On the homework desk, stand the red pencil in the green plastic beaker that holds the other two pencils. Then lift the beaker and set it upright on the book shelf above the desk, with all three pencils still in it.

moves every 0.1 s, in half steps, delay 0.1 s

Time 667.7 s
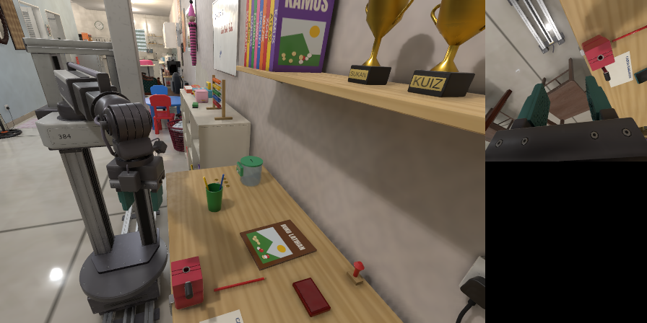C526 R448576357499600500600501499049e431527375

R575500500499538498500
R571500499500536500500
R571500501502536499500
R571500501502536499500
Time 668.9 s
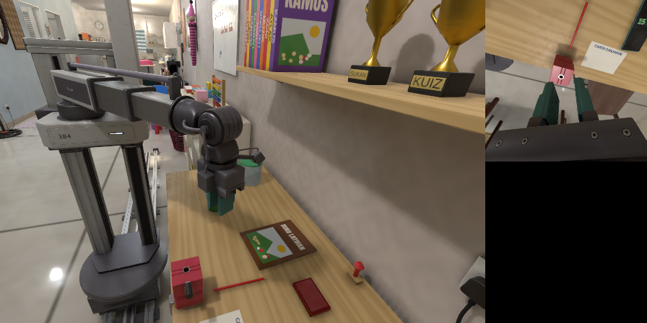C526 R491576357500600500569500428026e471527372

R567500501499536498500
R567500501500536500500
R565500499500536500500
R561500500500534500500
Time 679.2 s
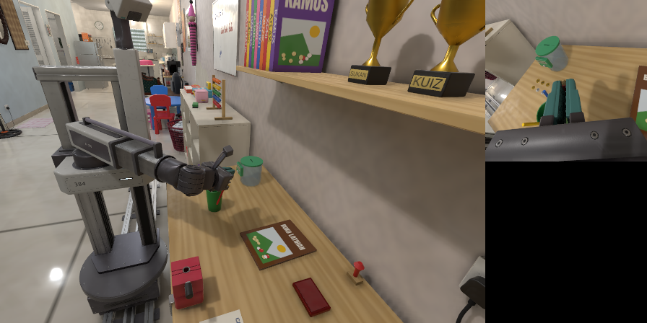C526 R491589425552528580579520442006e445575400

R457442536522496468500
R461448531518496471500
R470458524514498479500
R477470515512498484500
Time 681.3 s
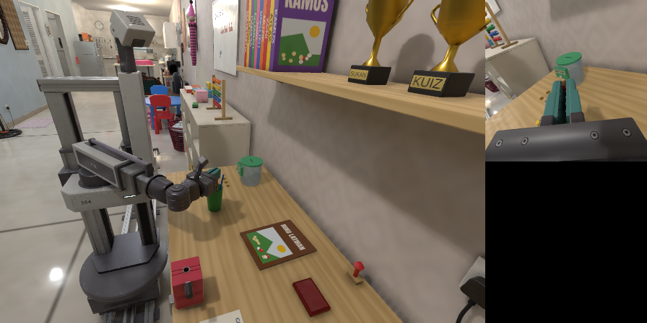C526 R480597435553499585585507447006e434596408

R500550500e500548500
R500540500e500548500
R500526500e500532500
hold
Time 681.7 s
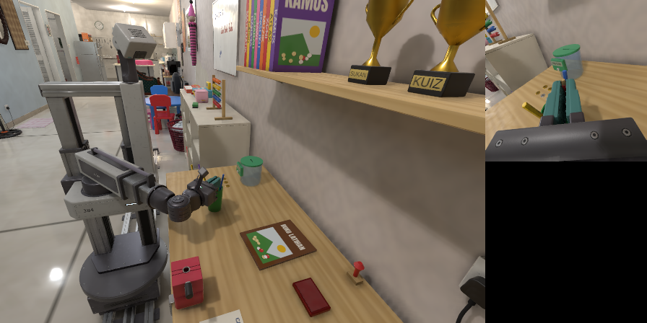C526 R480606435553497585585507447006e434606408

hold
hold
hold
R500500500500500500513
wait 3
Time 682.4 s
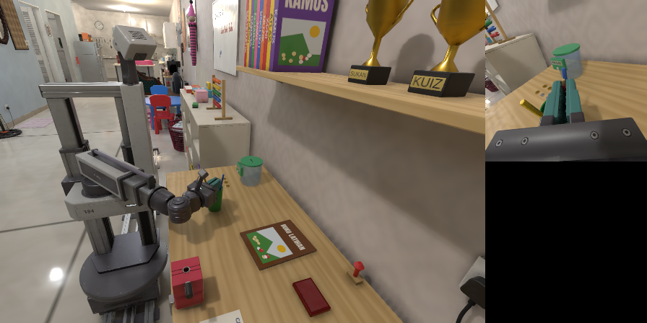C526 R480606435553497585585507447006e434607408

hold
hold
R499500498
R492500488
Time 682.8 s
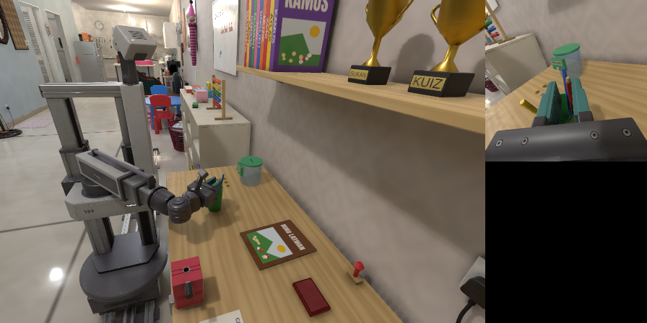C526 R480606435553497585585507447019e434607408

R484500474500500500540
R471508461496500501540
R466518456490500503540
R468536470481498508540
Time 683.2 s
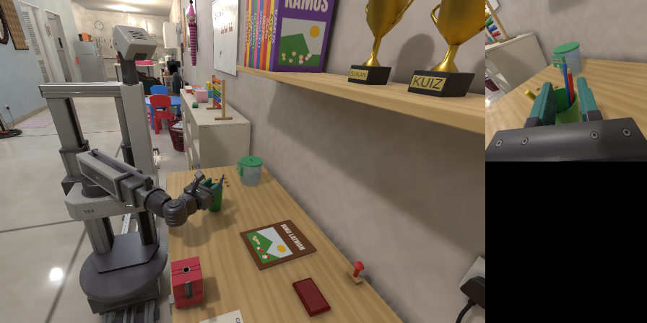C526 R477606431553498585585507447036e431607404

R476550490472498511540
R480558504466498512540
R483560507466498512500
R486552508470498511500
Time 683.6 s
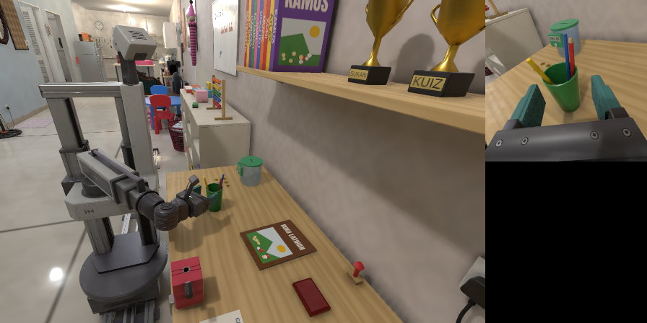C526 R471615427552515584585503447072e427607402

R489540505478500509500
R494524502487500506500
R498510501
hold
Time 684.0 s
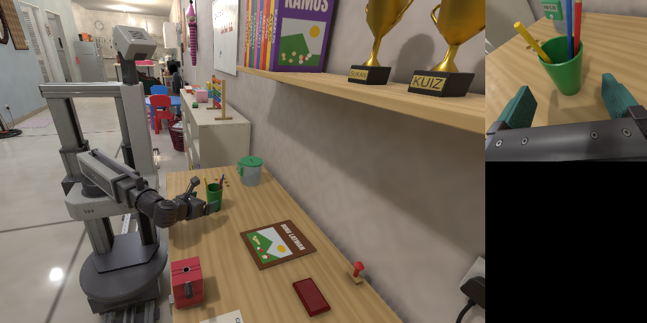C526 R469623428550532581585500447094e425607405

hold
hold
hold
R501500502
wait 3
R505502511
R513500521
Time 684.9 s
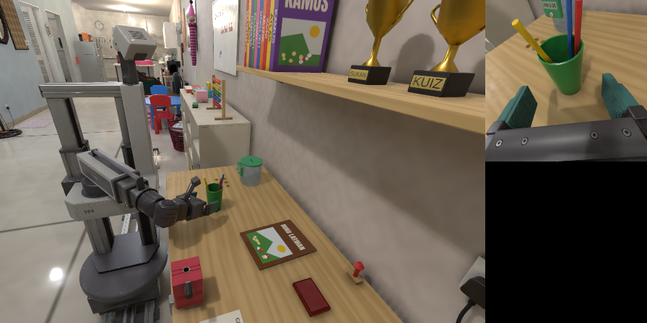C526 R469623429550532580585500447094e426607405

R520500532
R522500537
R525500541
R525500541
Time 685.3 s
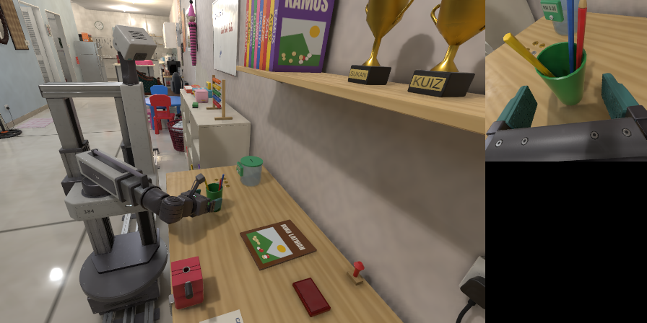C526 R473623434550533581585500447094e428607410

R521500533
R514500525
R508500512
hold
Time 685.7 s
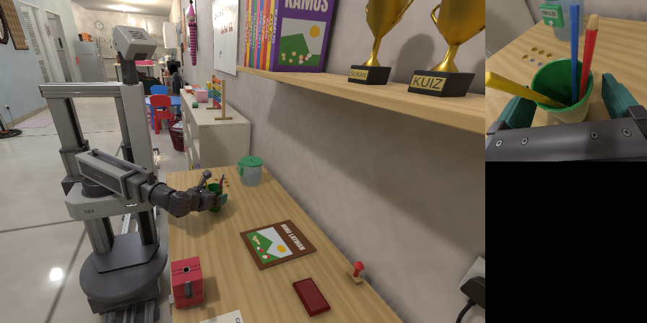C526 R477623441550533580585500447094e431607415

hold
R500500500500500500467
hold
hold
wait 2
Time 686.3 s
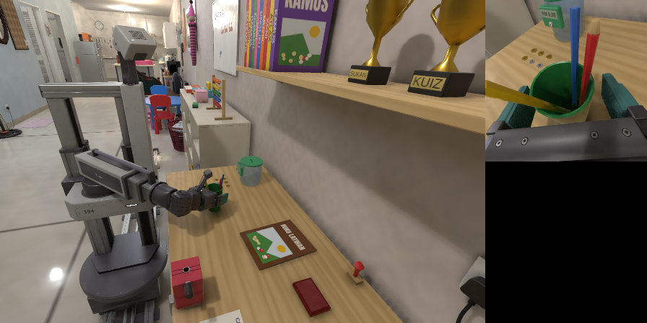C526 R477623442550533580585500447091e432607415

hold
hold
hold
hold
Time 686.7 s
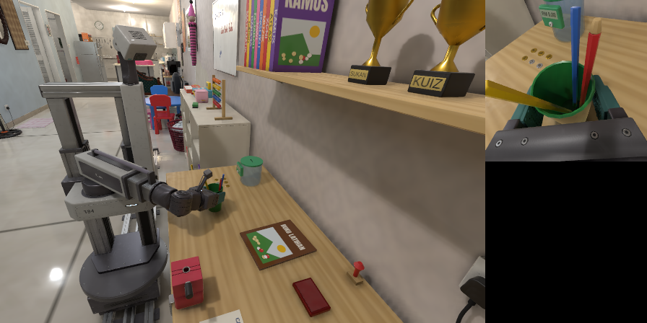C526 R477623442550533580585500447066e432607415

hold
R500500500500500500494
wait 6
R500498500
R500488500e498488501
R500474500e498474501
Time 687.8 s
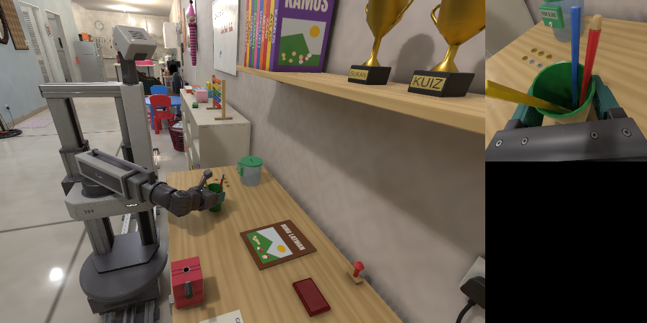C526 R477623442550532581585500447066e432607415

R498460501e498460501
R500450500e498456501
R500438500e498452499
R500438500e499452498
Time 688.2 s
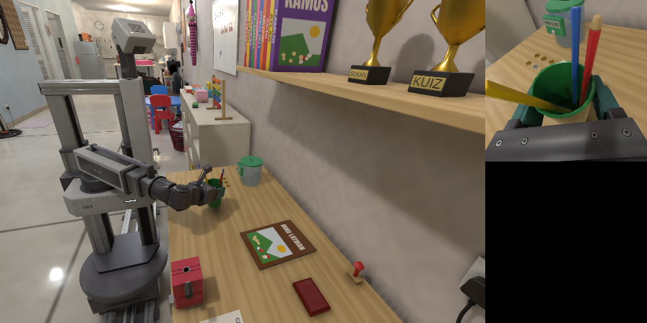C526 R477616442550532581585500447066e432601415

R500442500e498452499
R500446500496500501500e500452500
R500446500e500452500
R500448500e500452500
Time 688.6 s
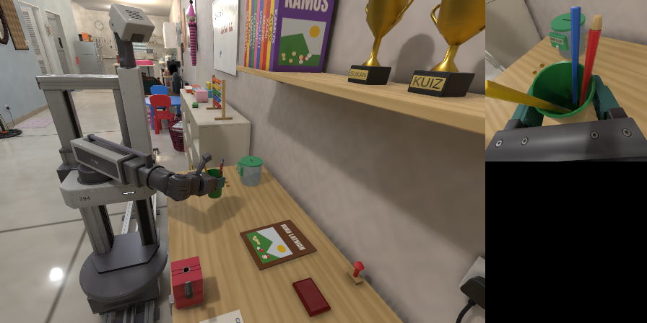C526 R477605442550531581585500447066e432590415

R500446500e500452500
R500446500e500452500
R500446500e500452500
R500444500e500452500
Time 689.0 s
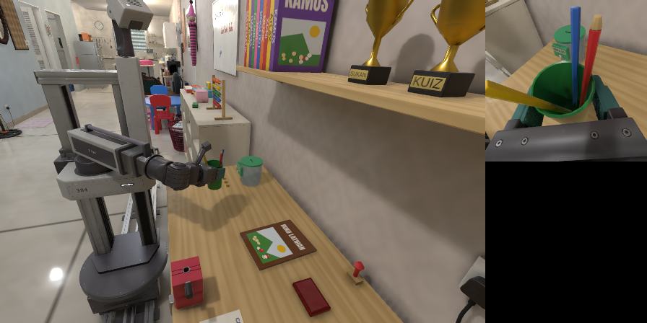C526 R477596442550531581585500447066e431581415

R500448500e500452500
R500456500e501452502
R500470500e501464502
hold
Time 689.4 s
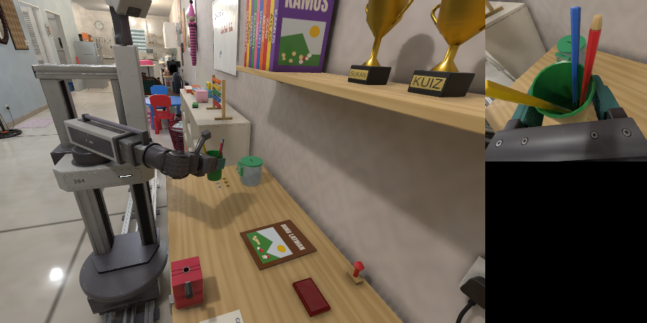C526 R477586442550532581585500447066e432570415

hold
hold
R500498500
R500494500e500494500
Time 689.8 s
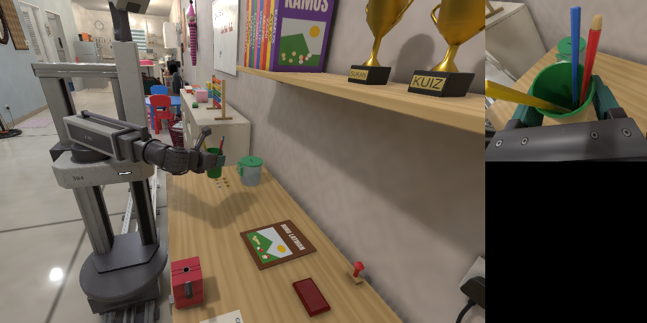C526 R477584442550532580585500447066e432568415

R500486500e500486500
R500478500e500478500
R500472500e500472500
R500466500e500466500
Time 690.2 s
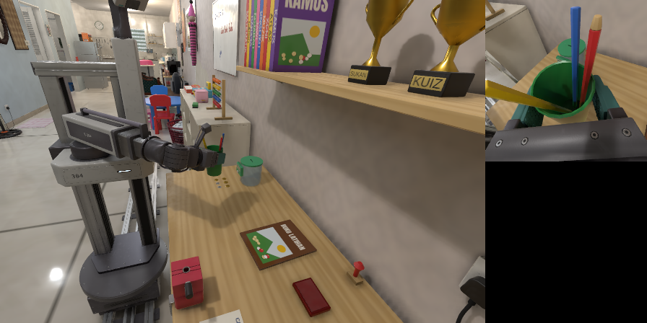C526 R477581442550532580585500447066e432566415

R500460500e500460500
R500452500e500456500
R500446500e499454498
R500440500e498452499
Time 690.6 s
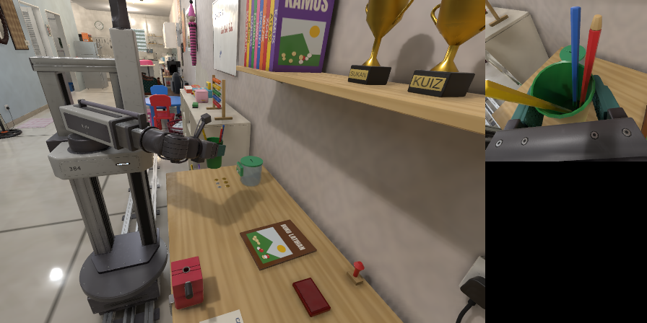C526 R477573442550532581585500447066e432558415

R500440500e498452499
R500442500e498452499
R500444500e498452501
R500446500e500452500
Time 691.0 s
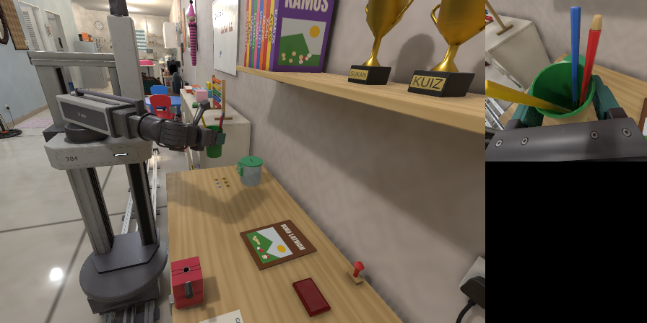C526 R477562442550531581585500447066e431548415

R500444500e500452500
R500446500e498452501
R500446500e498452501
R500446500e498452501
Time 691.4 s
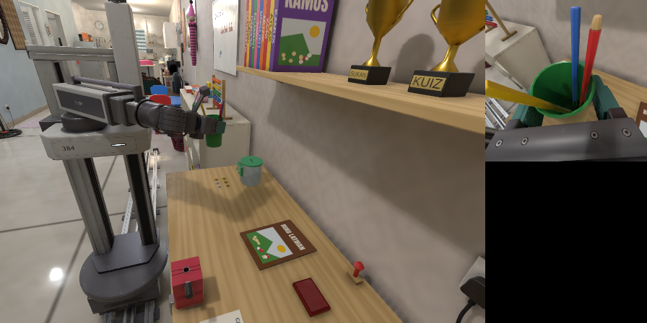C526 R477552442550531581585500447066e431538415

R500446500e498452501
R500446500e498452501
R500444500e498452501
R498448501e498454501
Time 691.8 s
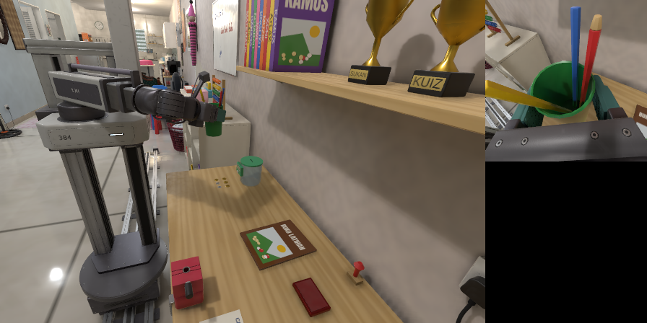C526 R477542442550531581585500447066e432528415

R498446501e498452501
R500446500e500452500
R500444500e500452500
R500444500e500452500
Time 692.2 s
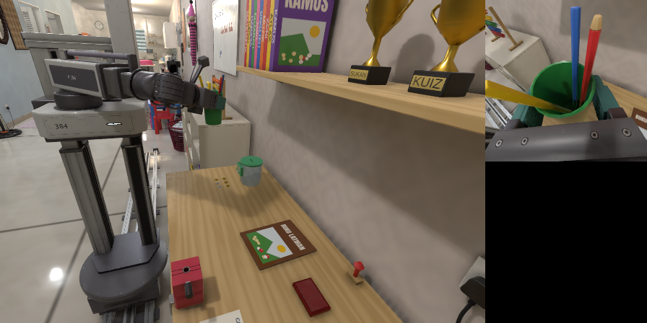C526 R477532442550531581585500447066e431518415

R500444500e500452500
R500448500e500452500
R500448500e500452500
R500444500e500452500
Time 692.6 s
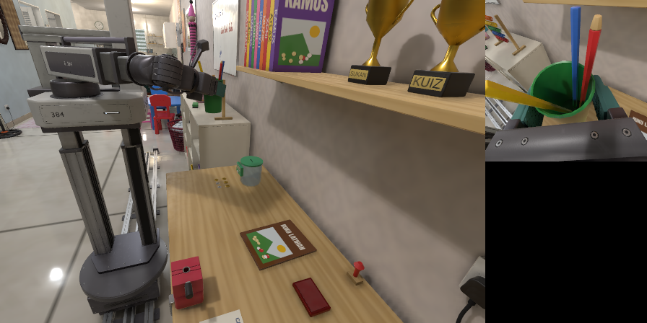C526 R477522442550531581585500447066e431508415

R500444500e500452500
R500446500e500452500
R500448500e500454500
R500446500e500454500
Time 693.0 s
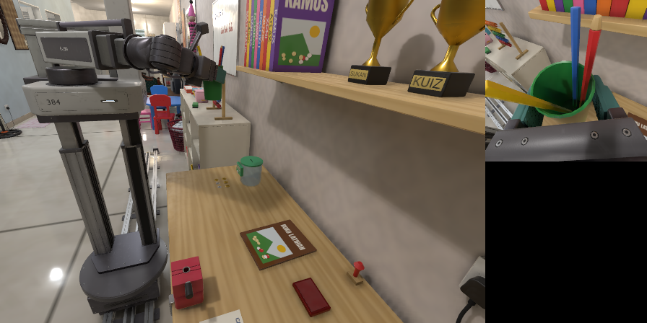C526 R477512442550531581585500447066e431498415

R500446500e500452500
R500448500e500454500
R500446500e500452500
R500446500e500452500
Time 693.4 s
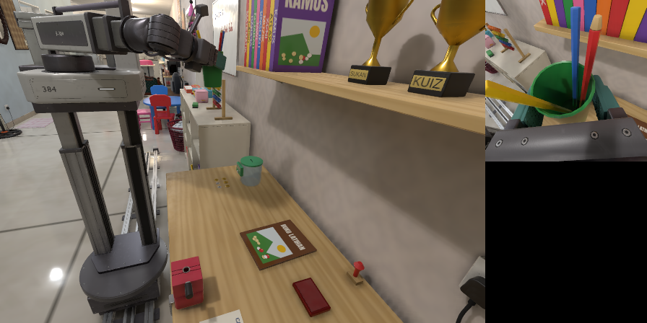C526 R477502442550531581585500447066e431488415

R500446500e500452500
R500448500e500452500
R500452500e500454500
R500456500e501452502
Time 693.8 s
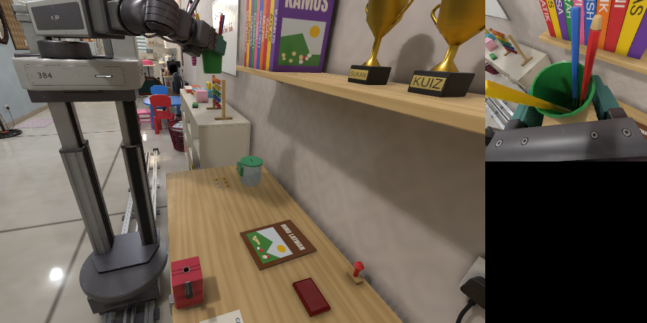C526 R477492442550531581585500447066e431478415

R500464500e501460502
R500474500e500472500
R500484500e500484500
R500490500e500490500
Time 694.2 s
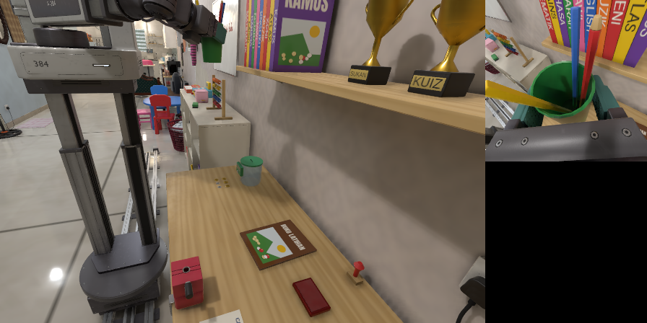C526 R477486442550533580585500447066e432470416

hold
hold
hold
R511500495
R523500487
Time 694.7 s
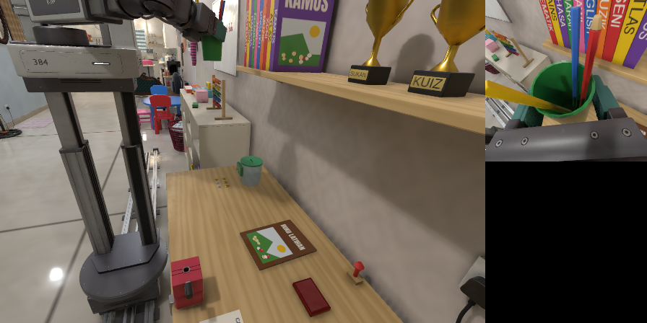C526 R477485442550532580585500447066e432469416

R537500478
R548500471
R560500463
R569500458
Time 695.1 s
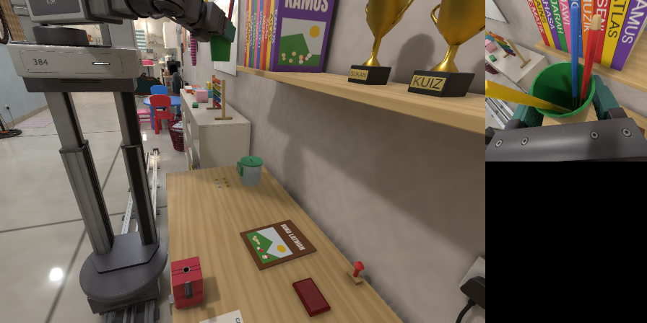C526 R485485437550532581585500448066e438469412

R580500453
R584500454
R590500454
R591500456
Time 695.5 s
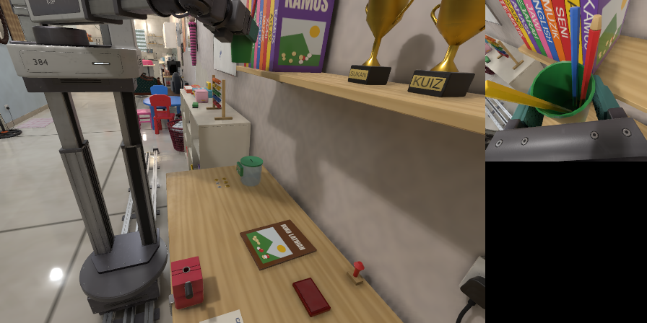C526 R501485428549533581585500448066e454469402

R593500461
R595500467
R597500475
R597500483
